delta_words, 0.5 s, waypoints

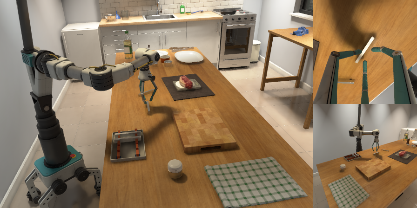R -87 716 1401, 3 100 0, -99 3 -16, 41, tips 0 -18 199, 27 16 200, -27 16 200. Base. Camera 783, -2 47 88, 100 4 0

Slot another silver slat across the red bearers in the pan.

R right 3 down 52 away 5 cw 2 close 1t500500499i499501500m499500499 B500500500
